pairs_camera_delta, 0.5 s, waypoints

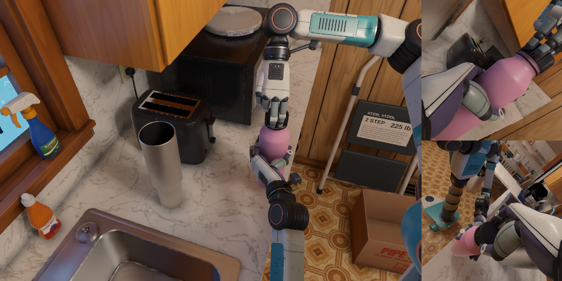R 166 -63 770, 5 71 70, -17 70 -69, 49, tips 18 15 123, 24 79 123, 7 79 124, -8 28 64, -17 31 57. L 179 13 863, 47 -63 61, 88 31 -36, 65, tips 15 -7 123, 22 -92 122, 4 -83 123, -12 -87 119, -28 -95 102. Camera 809, -4 -71 -70

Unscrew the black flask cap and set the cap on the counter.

R: position x=-1 y=-1 z=-2 rotation rx=-2.9 ry=-41.6 rz=-40.6 grip=-15 thumb thumb_x=+3 thumb_y=+48 thumb_z=-23 index index_x=-3 index_y=-30 index_z=-7 middle middle_x=-1 middle_y=-28 middle_z=-10 ring ring_x=+0 ring_y=+0 ring_z=-1 little little_x=+1 little_y=-1 little_z=+2 | L: position x=+0 y=+2 z=+2 rotation rx=+0.0 ry=+0.3 rz=+0.2 grip=-15 thumb thumb_x=+4 thumb_y=-52 thumb_z=-19 index index_x=-1 index_y=+20 index_z=+1 middle middle_x=+0 middle_y=+22 middle_z=-5 ring ring_x=+0 ring_y=+5 ring_z=+0 little little_x=+0 little_y=+1 little_z=+1
